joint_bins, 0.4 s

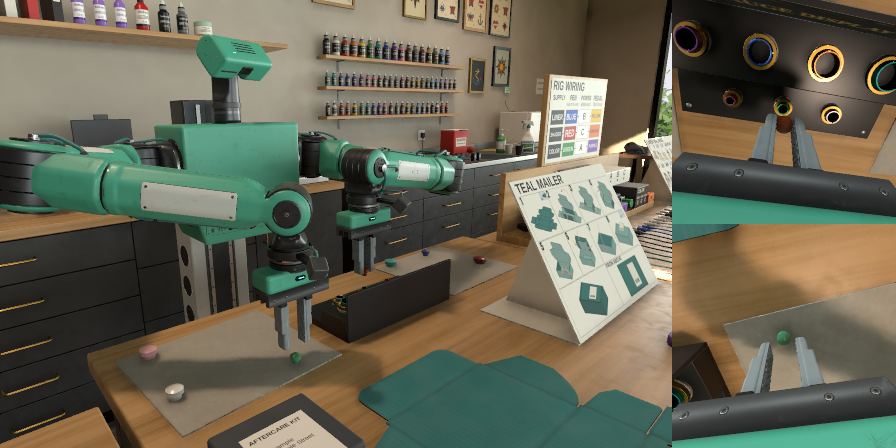R joints 98 37 -103 93 -84 81 -127, 630 -190 909, -1 1 -100, 2 -100 -1, 27. L joints 83 27 -79 108 86 -99 81, 521 59 941, 0 0 -100, 2 -100 0, 18. Torso joints 573. Base. Camera 1181 -541 1250, -76 61 -24, 63 78 -2

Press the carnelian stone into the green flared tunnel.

128 127 128 127 128 128 128 62 128 129 128 129 128 128 127 1 128 128 128 128
